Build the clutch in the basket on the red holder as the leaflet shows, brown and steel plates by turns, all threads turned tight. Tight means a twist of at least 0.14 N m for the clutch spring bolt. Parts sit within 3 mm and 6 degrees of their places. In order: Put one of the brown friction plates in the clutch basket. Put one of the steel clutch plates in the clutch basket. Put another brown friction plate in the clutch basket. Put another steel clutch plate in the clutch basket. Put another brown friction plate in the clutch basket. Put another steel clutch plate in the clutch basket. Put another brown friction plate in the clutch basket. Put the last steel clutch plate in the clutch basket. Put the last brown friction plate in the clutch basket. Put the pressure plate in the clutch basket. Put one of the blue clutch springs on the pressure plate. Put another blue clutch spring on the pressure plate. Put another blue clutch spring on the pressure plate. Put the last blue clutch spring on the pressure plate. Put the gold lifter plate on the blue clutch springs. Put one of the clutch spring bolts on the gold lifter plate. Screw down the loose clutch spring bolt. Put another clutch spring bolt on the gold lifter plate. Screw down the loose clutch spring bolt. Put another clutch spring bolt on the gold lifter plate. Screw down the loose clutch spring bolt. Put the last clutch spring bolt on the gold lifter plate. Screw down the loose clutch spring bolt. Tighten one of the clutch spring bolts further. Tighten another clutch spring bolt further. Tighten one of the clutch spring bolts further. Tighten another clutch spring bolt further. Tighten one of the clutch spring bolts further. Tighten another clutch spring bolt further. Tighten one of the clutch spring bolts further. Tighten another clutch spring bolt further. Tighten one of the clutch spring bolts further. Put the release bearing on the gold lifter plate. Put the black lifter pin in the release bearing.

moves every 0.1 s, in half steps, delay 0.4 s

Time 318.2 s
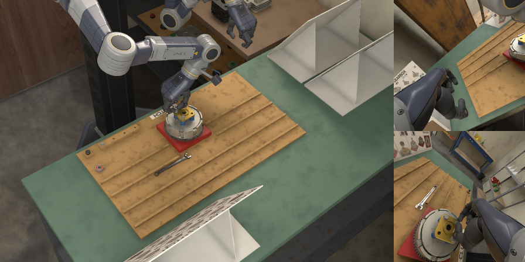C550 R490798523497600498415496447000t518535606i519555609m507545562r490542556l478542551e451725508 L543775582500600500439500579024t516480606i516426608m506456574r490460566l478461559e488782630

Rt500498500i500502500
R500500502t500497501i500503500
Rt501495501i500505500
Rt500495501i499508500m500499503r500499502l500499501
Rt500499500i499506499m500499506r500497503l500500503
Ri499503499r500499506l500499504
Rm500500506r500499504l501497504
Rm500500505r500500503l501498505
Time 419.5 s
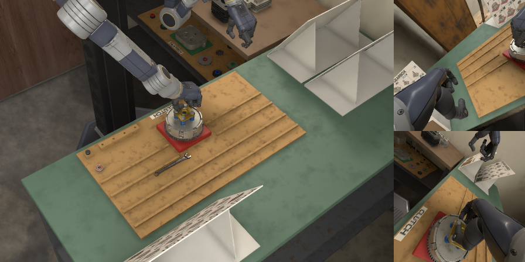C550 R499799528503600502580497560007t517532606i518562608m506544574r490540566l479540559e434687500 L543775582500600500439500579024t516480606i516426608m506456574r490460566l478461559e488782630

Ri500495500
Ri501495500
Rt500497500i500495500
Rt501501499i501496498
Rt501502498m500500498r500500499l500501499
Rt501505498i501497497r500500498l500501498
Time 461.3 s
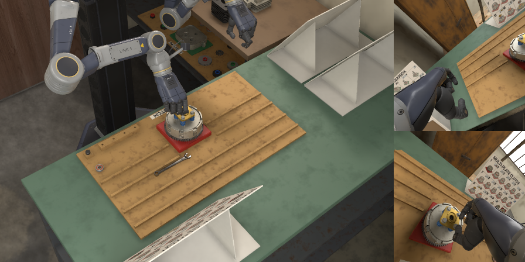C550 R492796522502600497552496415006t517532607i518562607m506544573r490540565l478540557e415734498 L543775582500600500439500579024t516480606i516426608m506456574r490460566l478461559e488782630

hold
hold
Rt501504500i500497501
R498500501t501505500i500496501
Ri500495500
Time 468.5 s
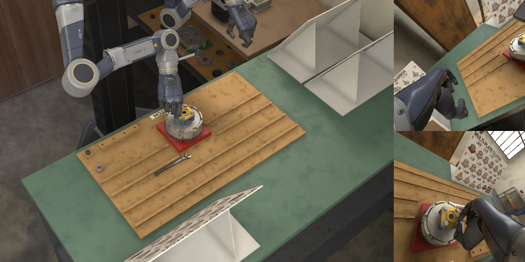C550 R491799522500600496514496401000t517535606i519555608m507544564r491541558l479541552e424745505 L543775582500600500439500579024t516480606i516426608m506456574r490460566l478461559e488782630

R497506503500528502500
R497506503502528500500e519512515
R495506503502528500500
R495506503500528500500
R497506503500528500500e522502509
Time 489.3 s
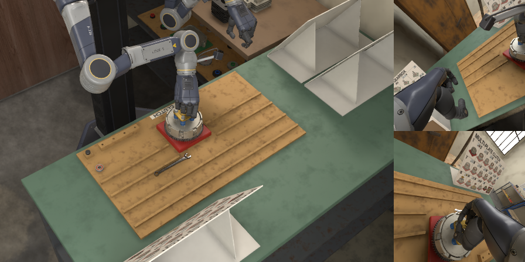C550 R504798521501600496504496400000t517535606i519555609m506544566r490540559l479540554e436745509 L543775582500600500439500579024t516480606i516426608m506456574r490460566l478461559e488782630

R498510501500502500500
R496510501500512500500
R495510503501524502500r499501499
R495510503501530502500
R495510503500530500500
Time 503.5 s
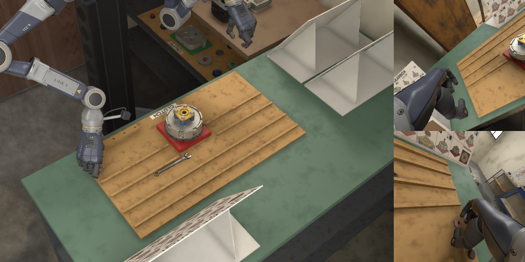C550 R430823482499600497495497400017t517524607i517569608m506544574r490540566l479539560e366731509 L543775582500600500439500579024t516480606i516426608m506456574r490460566l478461559e488782630

Rt500502498i501497498m500500498r500500498l500500498
Rt500503498m500500497r500500497
Rt500504499i500496499m500500497l501500497
Rm500500497r500500497
Rt500503499i500495499m500500497r500500497l501500498
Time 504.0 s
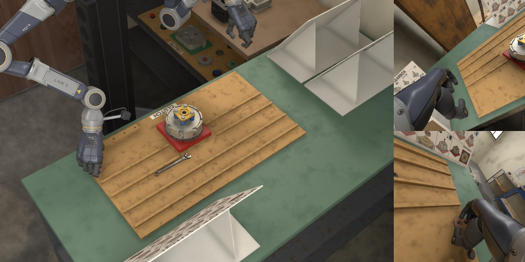C550 R430823482499600497495497400013t517526607i517564609m506544574r490540566l479539560e365731509 L543775582500600500439500579024t516480606i516426608m506456574r490460566l478461559e488782630

Rm500500497r500500497l500500498
Ri501495498m500500497r500500497l500500498
R500494502
R500486502m500500497r499501498l500501498
R507474506500498500500
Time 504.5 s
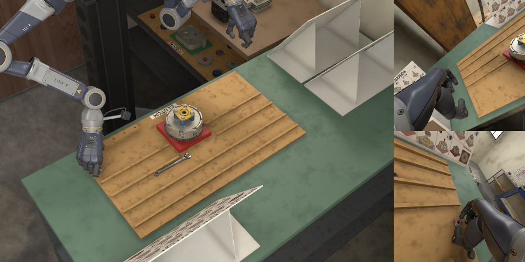C550 R430823482499600497495497400011t517528607i518564608m506544570r490540562l479539556e365731509 L543775582500600500439500579024t516480606i516426608m506456574r490460566l478461559e488782630

R518464512500494500500
R538458523500488500500m500501499r500501499l500501499e512484484
R560454535500482500500e528488476
R572450542498480500500e540492471
R575450547500478500500e546494470
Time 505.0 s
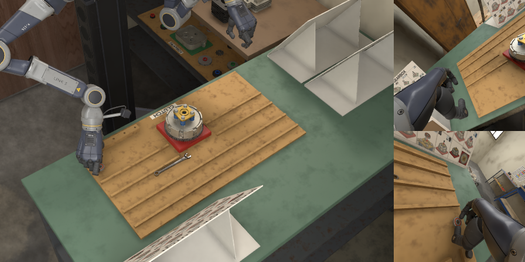C550 R431821482499600497496497400010t518528607i518563608m506544565r490541558l479540553e365730509 L543775582500600500439500579024t516480606i516426608m506456574r490460566l478461559e488782630

R575452547500476500500e552494471
R575452547500478500500e556496472
R576452545500478500500e559500475
R576452545500478500500e563498476
R577454547500476498500e569494479
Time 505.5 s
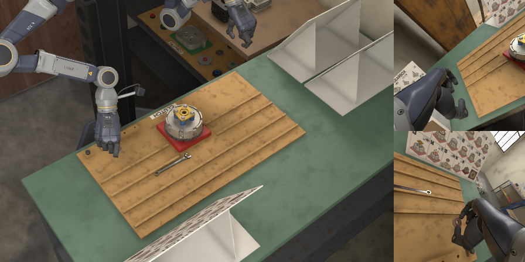C550 R447808491500600496512496401011t518529607i518563608m506545564r490542557l478541552e373727503 L543775582500600500439500579024t516480606i516426608m506456574r490460566l478461559e488782630

R577458547500476498500e572494482
R579466548500476500500e579498486
R582478551500476500500e584502491
R584490551500474500500e585504498
R584502551500474500500e582508503
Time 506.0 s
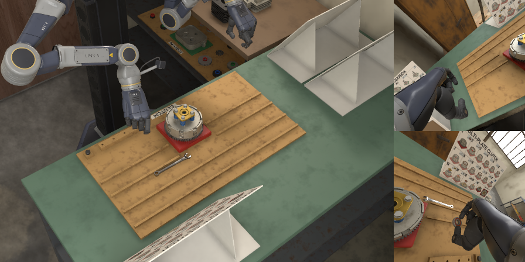C550 R468795504501600497534497406011t518529607i518563608m506545564r490542557l478541552e390726496 L543775582500600500439500579024t516480606i516426608m506456574r490460566l478461559e488782630

R568516541500480498500e564516509
R543530527500486498500e539518509
R519528515
R505512505
hold
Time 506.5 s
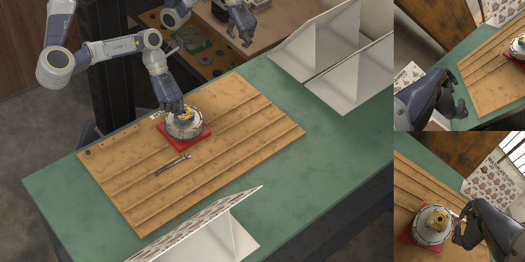C550 R491790518501600497555497417011t518529607i518563608m506545564r490542557l478541552e414726495 L543775582500600500439500579024t516480606i516426608m506456574r490460566l478461559e488782630

hold
hold
hold
R498500501
hold
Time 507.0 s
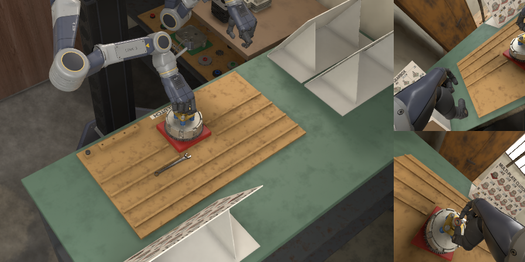C550 R497795521502600497560497420011t518529607i518563608m506545564r490542557l478541552e420729496 L543775582500600500439500579024t516480606i516426608m506456574r490460566l478461559e488782630

hold
R498500500
R496504499504500499500
R492510498509500498500
hold
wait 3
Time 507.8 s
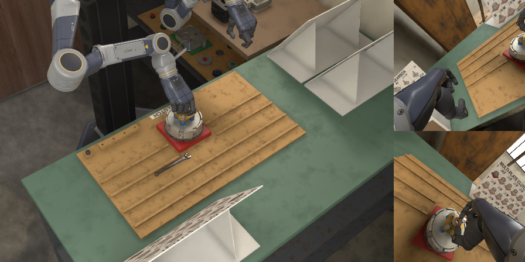C550 R497796521502600500560498420011t518529607i518563608m506545564r490542557l478541552e418730496 L543775582500600500439500579024t516480606i516426608m506456574r490460566l478461559e488782630

R500502502
R499504504
R499506504
R498506501
R498504501
hold
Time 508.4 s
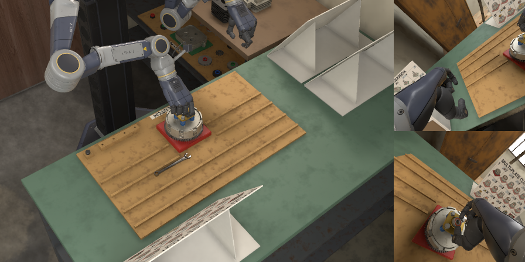C550 R496797521503600501560499420011t518529607i518563608m506545564r490542557l478541552e416730496 L543775582500600500439500579024t516480606i516426608m506456574r490460566l478461559e488782630

hold
hold
R500500502
R501500502
hold
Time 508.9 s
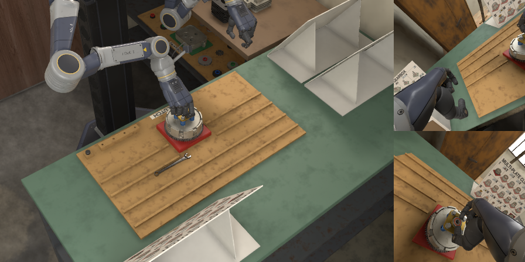C550 R496798521503600501560499420011t518529607i518564608m506545564r490542557l478541552e416731496 L543775582500600500439500579024t516480606i516426608m506456574r490460566l478461559e488782630

hold
R499502504
R501504504
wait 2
R500500502
R500498502
R501496502
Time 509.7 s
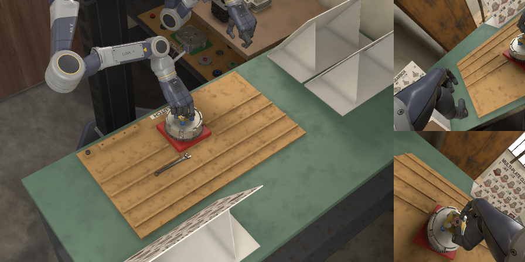C550 R497798521503600501560499420011t517529607i518564608m506545564r490542557l478541552e417731497 L543775582500600500439500579024t516480606i516426608m506456574r490460566l478461559e488782630

hold
hold
R500502502
hold
R500504502
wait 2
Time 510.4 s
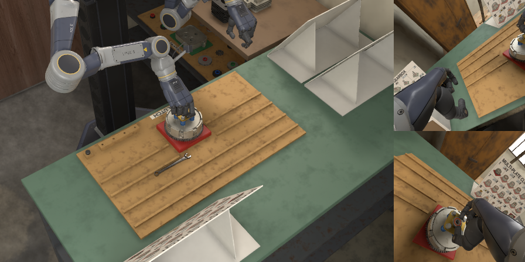C550 R497798521503600501560499420011t517529607i518564608m506545564r490542557l478541552e417731496 L543775582500600500439500579024t516480606i516426608m506456574r490460566l478461559e488782630

R500498502
R500494500502500500500
R498494500505500495500e484492496
R498494500511500488500
R496496499513500487500
R496498499513500487500
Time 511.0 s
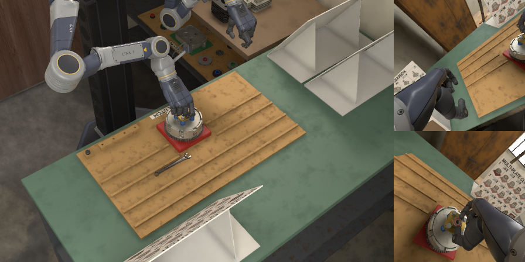C550 R497798521503600501560499420011t517529607i518564608m506545564r490542557l478541552e416731497 L543775582500600500439500579024t516480606i516426608m506456574r490460566l478461559e488782630

hold
hold
hold
hold
R497500503
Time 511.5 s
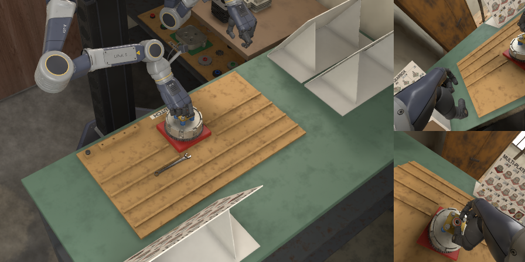C550 R497797521512599511560502420011t517529607i518563608m506545564r490542557l478541552e408732496 L543775582500600500439500579024t516480606i516426608m506456574r490460566l478461559e488782631

R497502503
hold
R500502502
R501502502
R501502504
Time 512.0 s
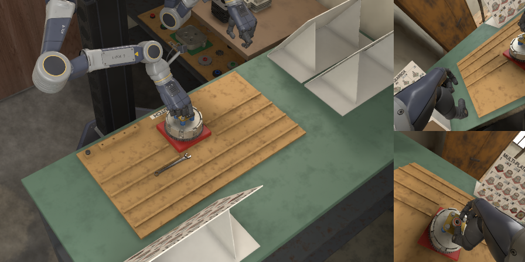C550 R497797521513598512560502420011t517529607i518563608m506545564r490542557l478541552e408732496 L543775582500600500439500579024t516480606i516426608m506456574r490460566l478461559e488782631

R501502504
R501504504
hold
hold
Rt501501499i501496498r500501500
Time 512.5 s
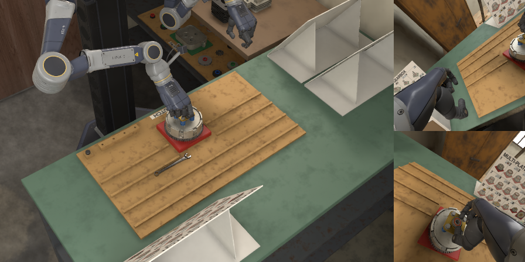C550 R497798521512599512560502420010t517529607i518563608m506545564r490542557l478541552e408733496 L543775582500600500439500579024t516480606i516426608m506456574r490460566l478461559e488782631

R500500502i500499500r500501500
Rt500499500i500501500r500499500
R500498502t500498500i500502500r500499500
Rt499496501i499504500
Rt499496500i499505500m500499503r500500502l500499502
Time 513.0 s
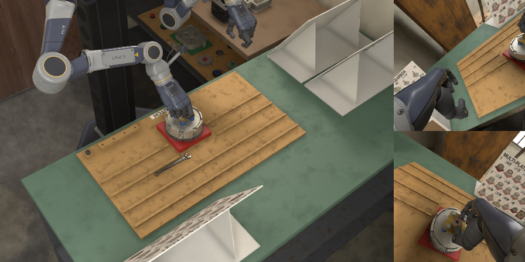C550 R497798521513598512560502420011t517529607i518563608m506545564r490542557l478541552e408733497 L543775582500600500439500579024t516480606i516426608m506456574r490460566l478461559e488782631

Rm500499506l500500503
R498498501t500499499m500500506r500499506l500500503
Rm500500506l500500503
Rm500500504r500500504
R500496502m500500503r500500502l500500502
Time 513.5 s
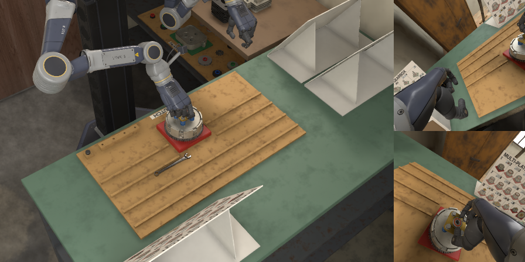C550 R497798521512598512560502420015t517526607i517567608m506545564r490541558l478541552e408733497 L543775582500600500439500579024t516480606i516426608m506456574r490460566l478461559e488782631

R500490502r500500502
R500484502
R499482498495500505500l501498502e514482493
R499484496488500507500e527478492
R500490498490500506500l500499501e519490496
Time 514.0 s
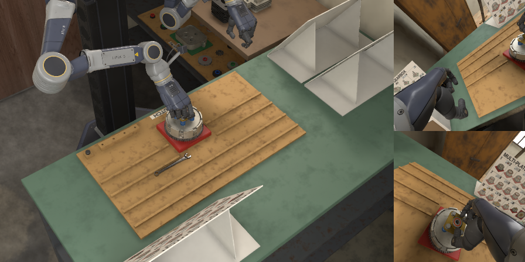C550 R497798521513598512560502420018t517524606i517569608m506544573r490540564l478541557e408733496 L543775582500600500439500579024t516480606i516426608m506456574r490460566l478461559e488782631

Rl500500501e506498499
hold
hold
hold
hold
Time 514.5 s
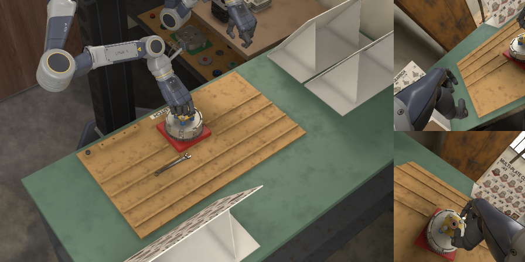C550 R497794520509599506560500420018t517524606i517569608m506544574r490540566l479539559e411729495 L543775582500600500439500579024t516480606i516426608m506456574r490460566l478461559e488782630

R499502498490500508500t501505500i501495500
R499502494480500514500
R499502496i501495500
R498504500495500503500t500502500i500495500
R498504501i500495500
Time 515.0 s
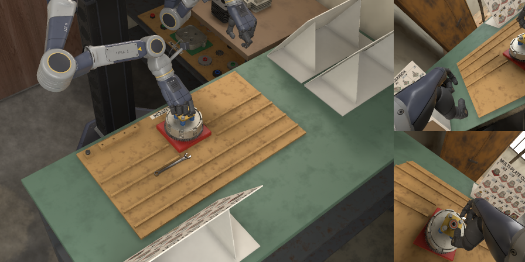C550 R497794520508600505560500420018t517524606i517569608m506544574r490540566l478539560e411729495 L543775582500600500439500579024t516480606i516426608m506456574r490460566l478461559e488782630

R500504502t500502500i500495500
R500506502t500503500i500495500
R500508502t500504500i500495500
R500506502t500504500i500495500
R498506501t500504500i501495500
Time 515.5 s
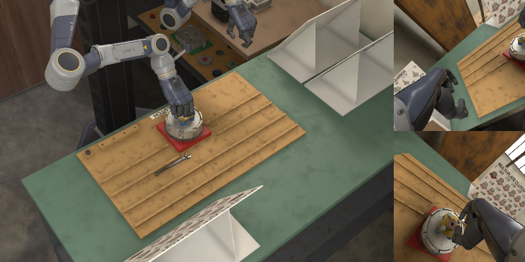C550 R496795519502600497560496420008t517529606i518561608m506544574r490540566l478539560e417729496 L543775582500600500439500579024t516480606i516426608m506456574r490460566l478461559e488782630

R498506501t500503500i501495500
R500504502t500503500
R499506504t500503500
R499508504t500503500e506498499
R499508504t500504500
